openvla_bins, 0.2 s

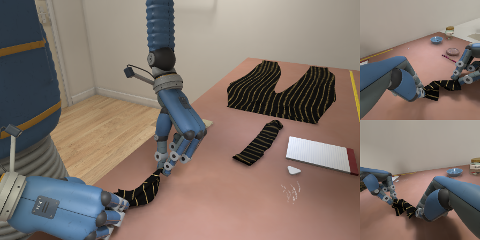R -150 206 632, 37 35 86, 88 16 -45, 0, tips 26 60 199, 30 84 201, 11 72 101, -19 69 90. L -37 133 747, -29 93 24, -78 -38 49, 0, tips 27 -60 199, 32 -83 200, 11 -72 101, -18 -69 90. Camera 521, 0 -89 -46

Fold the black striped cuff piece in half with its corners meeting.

128 128 128 128 128 128 0 128 128 128 128 128 128 128 128 128 128 128 128 128 128 128 128 128 128 0 128 128 128 128 128 128 128 128 128 128 128 128
